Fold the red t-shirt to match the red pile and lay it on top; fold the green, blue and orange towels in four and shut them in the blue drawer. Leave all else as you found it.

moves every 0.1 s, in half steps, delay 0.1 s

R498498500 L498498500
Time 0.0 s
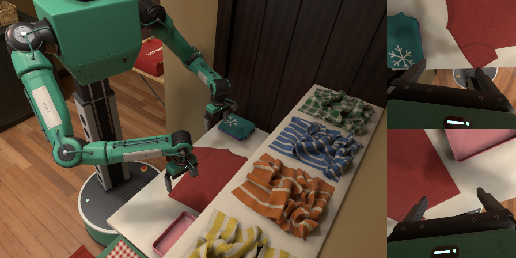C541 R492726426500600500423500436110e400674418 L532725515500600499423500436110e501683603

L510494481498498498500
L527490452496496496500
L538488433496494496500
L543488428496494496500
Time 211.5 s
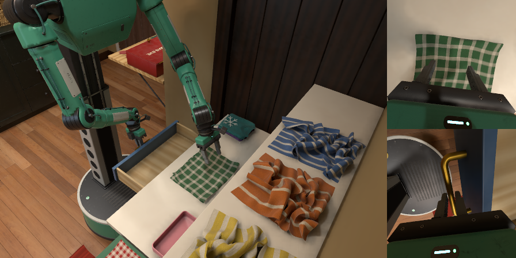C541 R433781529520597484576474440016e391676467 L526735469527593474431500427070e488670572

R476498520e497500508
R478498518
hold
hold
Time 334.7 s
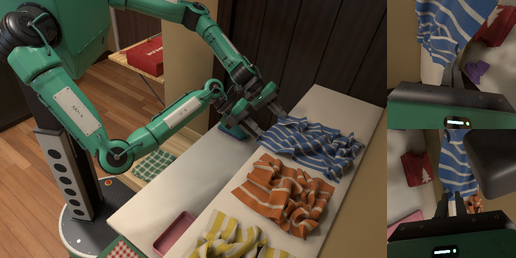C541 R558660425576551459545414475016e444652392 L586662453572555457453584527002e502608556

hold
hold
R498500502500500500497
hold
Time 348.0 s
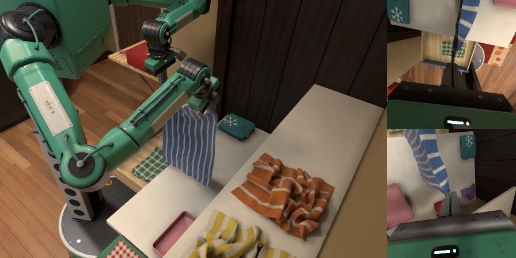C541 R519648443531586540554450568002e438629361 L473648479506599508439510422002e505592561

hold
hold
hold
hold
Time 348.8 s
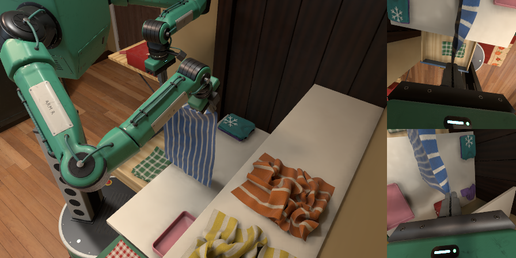C541 R519648443531586540554450568002e438629361 L473648479506599508439510422002e505592561

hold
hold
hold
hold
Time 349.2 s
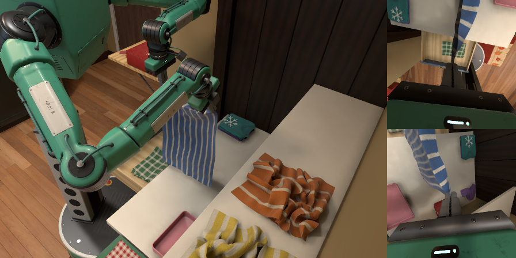C541 R519648443531586540554450568002e438629361 L473648479506599508439510422002e505592561

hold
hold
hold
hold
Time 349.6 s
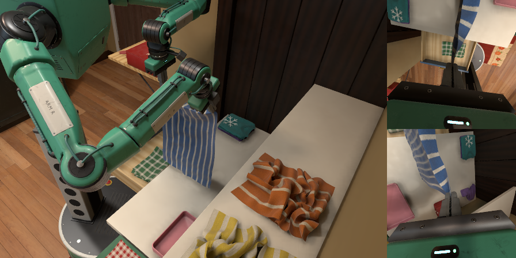C541 R519648443531586540554450568002e438629361 L473648479506599508439510422002e505592561

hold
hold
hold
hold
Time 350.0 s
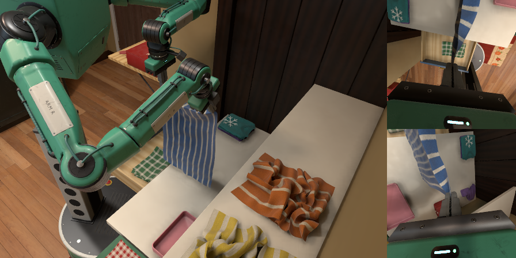C541 R519648443531586540554450568002e438629361 L473648479506599508439510422002e505592561

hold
R504504496 L500504502
R511512493 L502512500
R511516493 L502514500
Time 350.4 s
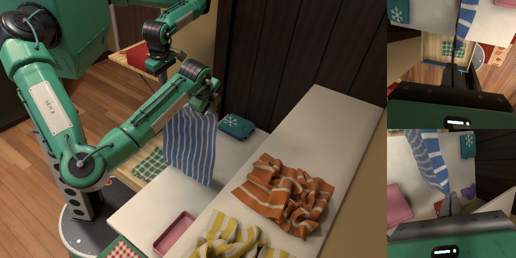C541 R520649442531586540554450568002e437629361 L474649479506599508438510422002e505593561

R508514497 L500514500
R506514503 L502516504
R505516509 L503516508
R509518515 L509518515500500498500
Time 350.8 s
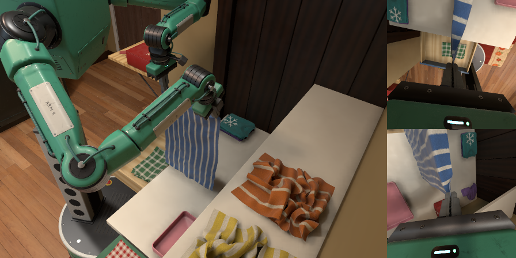C541 R522653442531586540554450568002e437630362 L475653479506599508439510422002e505595562

R514522521 L514522523502500498500
R517528530500500498500 L519528530502500498500
R521530532 L521530532502500498500
R525532536502500498500 L523534534504500496500
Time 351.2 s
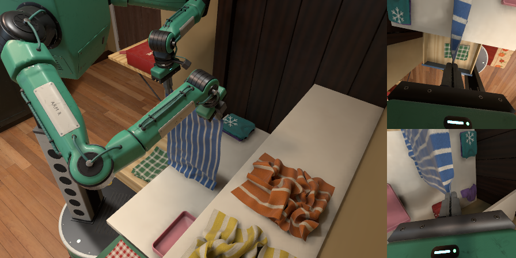C541 R527659447532586540553449567002e440633367 L479659485508599510438512422002e504597568

R527534537 L525536538e493504533
R527538539500500498500 L527538539502500496500
R527540539 L527540539504500496500
R527542539500500498500 L527542539506500497500
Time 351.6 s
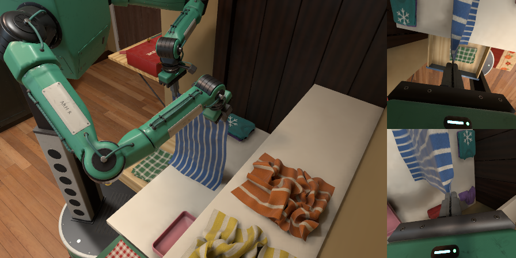C541 R533668455532586541553448567002e445637374 L485668493510599513439516423002e502599575

R529542539 L528544541507498495500
R529542539 L528546541505498494500
R527544539500500498500 L527544539505500494500
R528544541 L526546541507500495500
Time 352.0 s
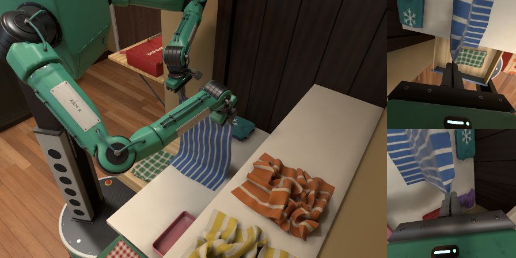C541 R541680465533585541553448567002e449641384 L493680503514597518440522423002e500602582

R528544541502500498500 L528546541507500495500
R528546541502500496500 L530546541507500495500e492508517
R530548541502500496500 L530548543507500495500e493506515
R532548543504502496500 L530548543507500493500
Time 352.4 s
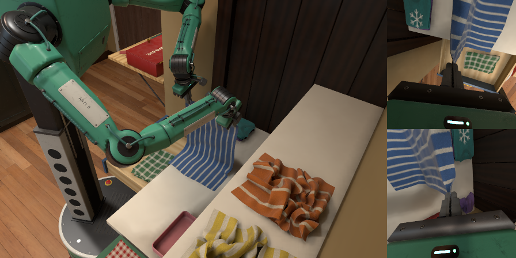C541 R548691474534584543552445566002e453644395 L500691512517596522441528425002e498604586

R530546543 L530546541507500495500
R528546541502500496500 L528546541507500495500
R527542537502500496500 L527544537507500495500
R521540530 L523542532507500495500
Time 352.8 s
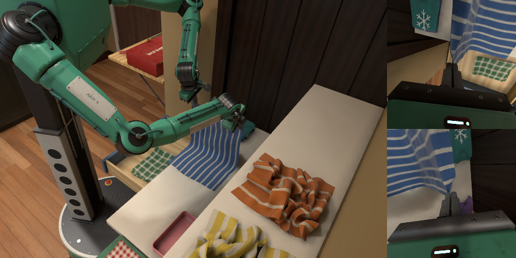C541 R554700482535582545551443565002e457646407 L507700520521594527441534426002e496608589

R520536526 L520536526
R516532522500500498500 L514532521502500496500
R510526517 L510528519502500496500e498510496
R503514508 L505516509
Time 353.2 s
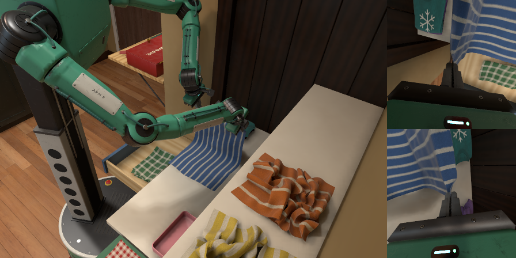C541 R558708487536582545551443564002e459646417 L511708525523593529442537427002e494611590

hold
hold
hold
hold
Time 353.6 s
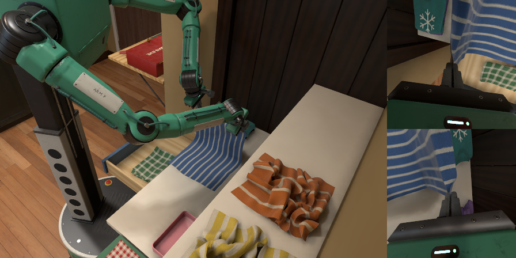C541 R559709488536582545551443564002e459646417 L511709525523593529442537427002e494611590

L498498500
R496496498
R496496496 L496498498
hold
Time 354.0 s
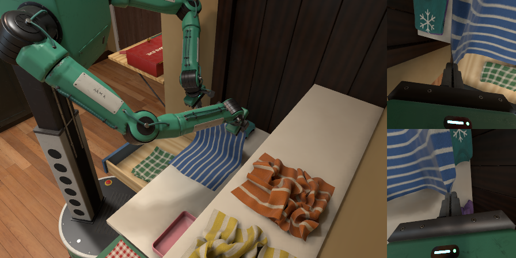C541 R559709488536582545551443564002e459646417 L511709525523593529442537427002e494611590

hold
L498496498
hold
hold
hold
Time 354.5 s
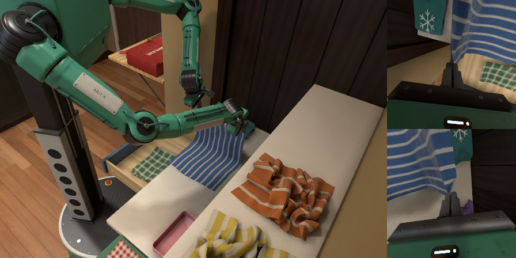C541 R559709487536582545551443564002e459646417 L511709525523593529442537427002e494611590

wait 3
R485502485502500498500 L485504485504500496500
R475508470504500496500 L475510472509500495500
R469514461504500496500 L469514463509500495500
R467518461504500496500 L469516461509500495500
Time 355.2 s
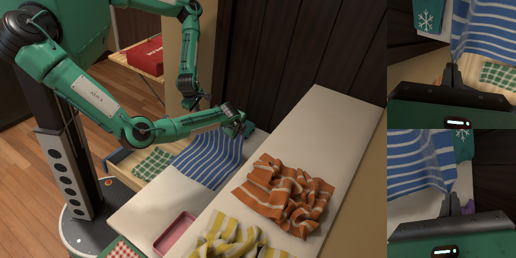C541 R554711482537580546550441563002e454649410 L507711520526591532443541429002e496615583

R469520463504498496500 L469520463509500493500
R467524463504498496500 L467524465507500493500e503528442
R467528461504500496500 L467528463507500495500
R466534459504500496500 L466534459507500495500
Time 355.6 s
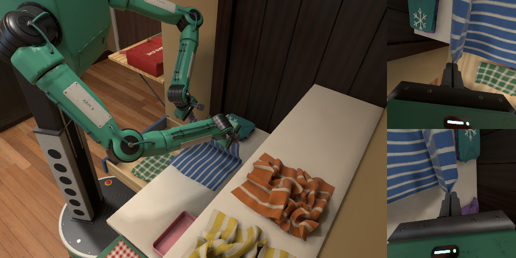C541 R548717474539578549548437561002e447654402 L500716512530588537446548431002e496621571

R464538458504500496500 L466538459507500495500
R466540459504500496500 L467538461509500495500
R467540461504500496500 L467540463509500495500
R467542463504500496500 L469542465507500493500
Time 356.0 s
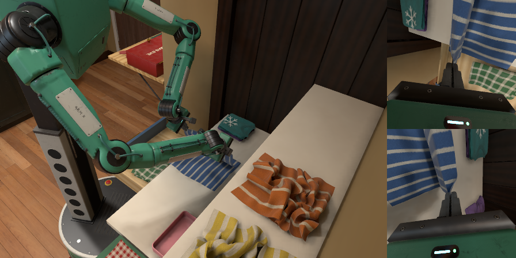C541 R540727464541575552546434559002e438658396 L492727502534584543448555434002e493631557

R467544465504500496500 L469546465507500495500e478538438
R469546463 L469546465507500495500e474538435
R471548465504500496500 L471548465507500495500e469540441
R471548467 L473550469507500495500e465540443
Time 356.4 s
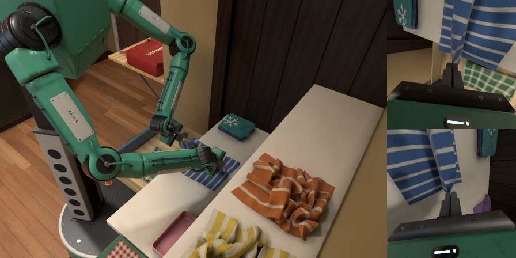C541 R534736456543573554545431557002e431661393 L487736495537580547450560437002e487640544

R471552467504500496500 L473552471507500493500
R475552470504500496500 L473552471507502493500
R476550476502500496500 L476550476507502495500
R480542480502500496500 L482542480507500495500
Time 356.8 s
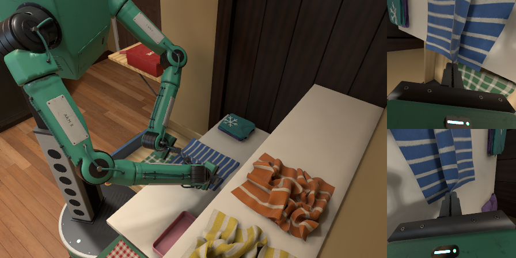C541 R528748450544570556543429555002e426665394 L481748489540576551453565441002e477649532

R485534485504500496500 L485534487507500495500
R489526491504502496500 L487528489507500495500
R492514497 L492514495
hold
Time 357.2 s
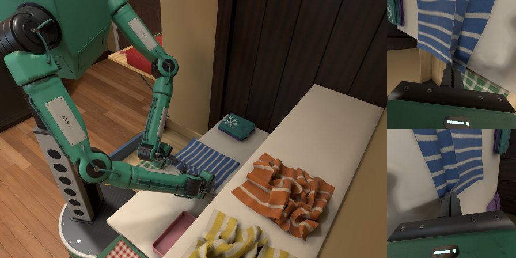C541 R526754447546568557542427553002e424667398 L479754486543572555455570444002e469654525

R500498502 L500498502
hold
hold
R498492500500498500514 L498494502500500500514
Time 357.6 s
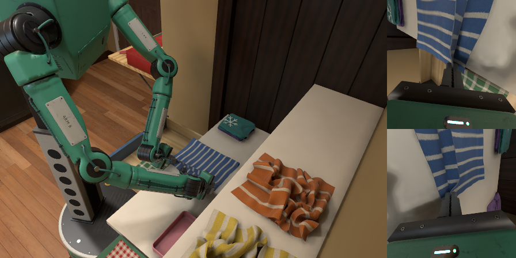C541 R526754447546568557543427553002e424667398 L479754486543572555455569443002e469654525

R496490500 L496492500
R496490500 L498492500
R496492500 L496492500
R491490491498500502500 L491492493498500500500
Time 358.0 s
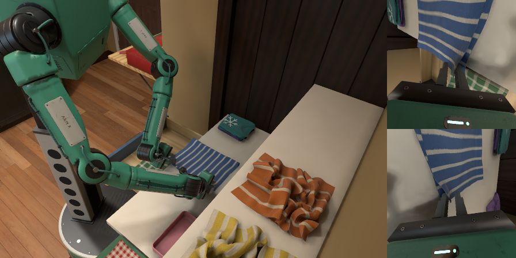C541 R525753446545568557542427553016e423667396 L479753485543572555455569443016e470653525

R484488482496500502500 L484490482496500502500e501492490
R478484476494500503500 L478484474493500505500
R473478471489502509504 L475476470489502509504
R471466469483504514500 L473466469483504512500
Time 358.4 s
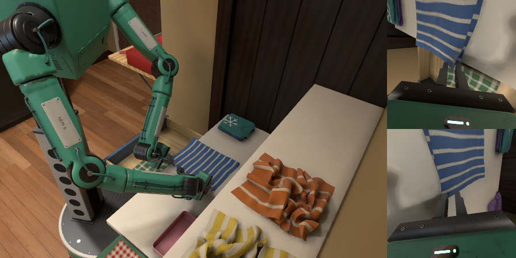C541 R521750441543573553545431557020e420664388 L475749480540576550452565440018e471651525

R471458471478508518515 L475460472480508516518
R471464483480514520500 L485470493487514513500
R470474495484518521500 L495480514493518505500
R470480501486520519500 L496486524498520500500
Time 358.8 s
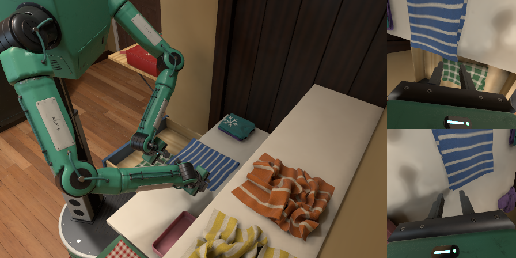C541 R515743436536585538560447561035e418659378 L471743477537584539441554440036e478647531

R468480501486522519500 L496484524500522500500e523480516
R468480499486522519500 L498484522500522500500e523478514
R468478499484522519500 L498486522500522500500
R470478501484522519500 L496486522500522502500
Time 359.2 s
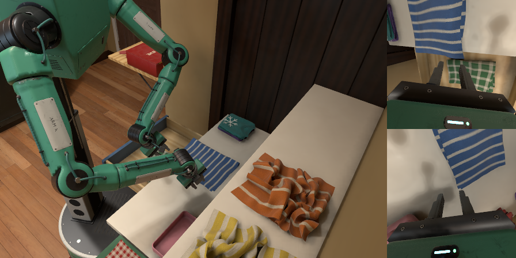C541 R508738436529593523576463554035e417660378 L471740482544584531432554450036e482643535

R470478503486522519500 L496486522500520502500
R468478503486522519500 L496486522500520500500
R467480505486522517515 L498486524500522500515e513490529
R462486523491524509500 L507492535500526498500e509498549
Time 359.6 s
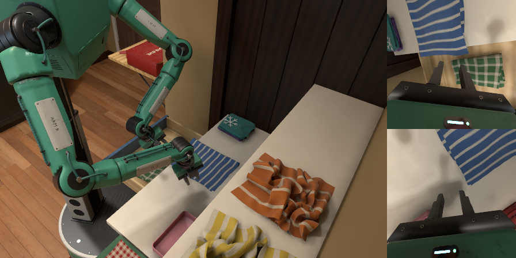C541 R502734436518598509588480543047e417660379 L470737487547585524424553462036e486640540

R454494542498530500500 L516500546501530494500e506502561
R451498552501532494500 L520504548501532492500e504500563
R449500551501532492500 L521506550501534492500e502498566
R451500550501532492500 L522506548501532492500e500498568
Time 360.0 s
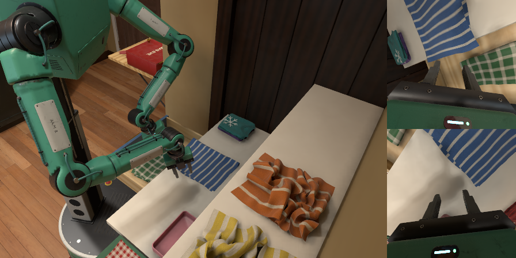C541 R491733446523597504595477521050e410666384 L475738497556582511420557482051e487640554

R453500550501532492500 L520504546501532492500e500496568
R453500548501532494500 L520504548501532492500e497492570
R451498548501532494500 L520504548501532492500e495490572
R451498548501532492500 L518504548501532492500e493488574
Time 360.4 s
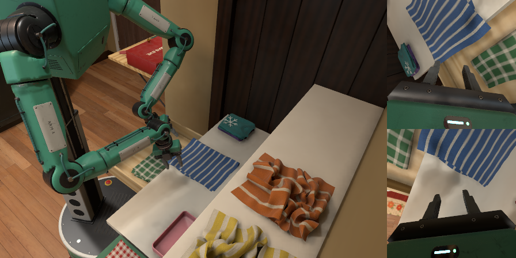C541 R481733457528596498596472497050e401672392 L479739507562579497421562502051e486639570

R453502550501532490520 L518506546501532492520e489488573
R467514547497526486500 L521512534499530492500e484494565
R486528543492520479500 L522520524497526492500e481502552
R496532540490518475500 L524522518495524491500e477504548
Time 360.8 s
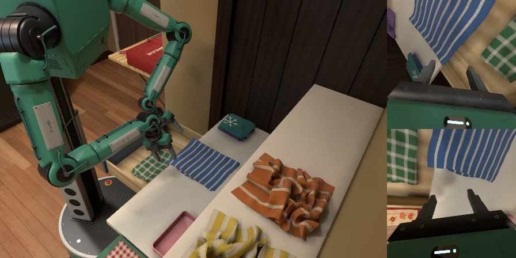C541 R475737467538592489590461478070e393678404 L484742515564575482428566519071e483638584

R496532540490518475500 L527522517495524491500e476504546
R492532541490518475500 L526522519495524489500e474506544
R492530541488516475500 L524522518495524489500e472508542
R492530541488516475500 L522522518495524491500e472508540
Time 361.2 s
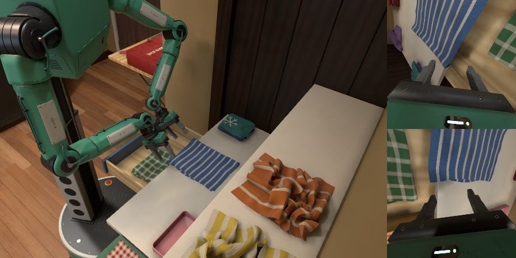C541 R474744477552582476577443471070e389681418 L490747519565569468437572529071e477639594

R492532541490518475500 L522520518495524491500e473508536
R492532539490518475500 L524522518497524492500e471508533
R492530539490518475500 L524522518497524490500e469510529
R490530539490518475500 L522520518495524489500e470512523
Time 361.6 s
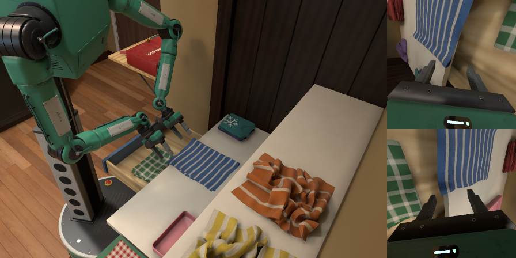C541 R473751486562569462560427467070e390681434 L496753523562563454448577537071e471641601

R490526537492516477500 L518518518495522491500e474512520
R494514524495510487500 L511512511498514496500e485508511
hold
hold
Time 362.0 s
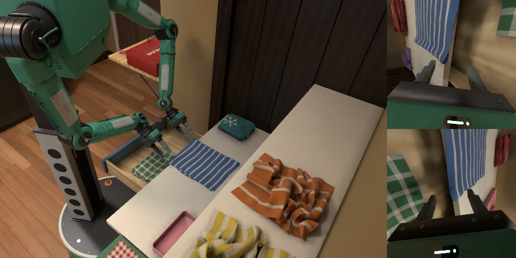C541 R472755492566560454549420466070e393680446 L499756526559560446456580541071e467643604

hold
hold
hold
R511506487498500496504 L504502478496498498504
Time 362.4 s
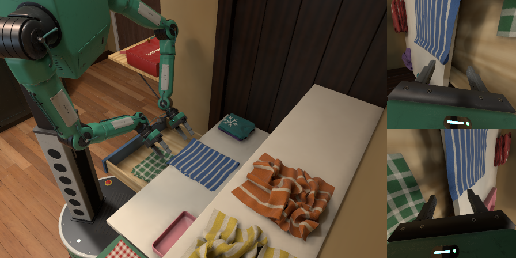C541 R472755491566560455549420466070e393680445 L499756525559560446455580541071e467643604

R527512472497500494506 L512504457495496493506
R533512467495500491500 L524506454495498491500
R535508469495500491500 L534506463495498493500
R533504471497500494500 L533504471494500495500
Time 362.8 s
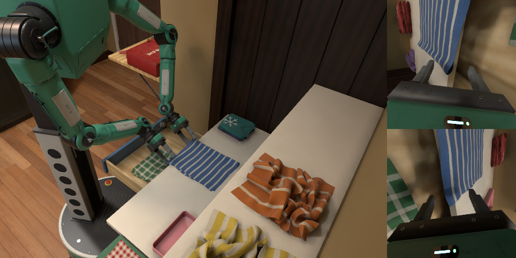C541 R479758485569555452545416469076e398680445 L504757516563555445459584536077e467648596

R528496475498500496496 L528498477496500496496e511506473
R516490483498500498500 L517488486498500496500
R505484494496500496484 L505482494498500496488
R496484502 L494484499496500496500
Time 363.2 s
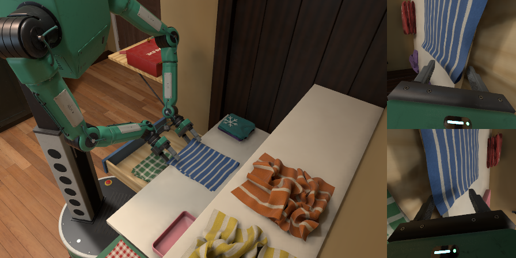C541 R483756482571551451542414471076e400679443 L508756514564552443461585534061e468648594

R489486505498500496470 L494482499496500496485
R490490503 L494486503
R492494503500500500465 L496488502498500498485
R492498501500500500500 L494496503
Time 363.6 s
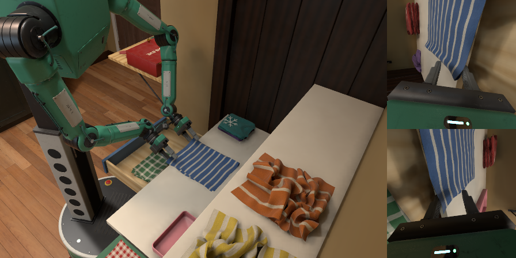C541 R481754483571550451541414471032e398680443 L507754515565550443462587533032e468648596

R494498501500500500488 L494498501500500500488
R492502503 L492504503
R492504503500500500493 L491506505502500500493
R492506503 L494504503
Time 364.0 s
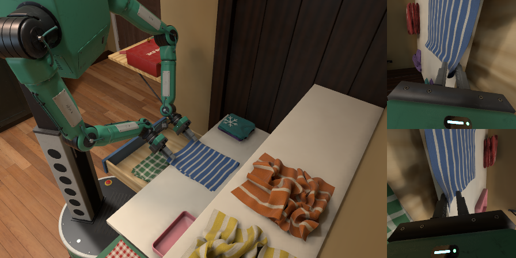C541 R480755484571550451541414471013e398680444 L506755516565550443462587533013e467648596

R494504501500500498487 L494502501500500500494
R494502499 L494502501500500500494
R494502499500500500500 L496502502500500500495
R496502500 L498500500
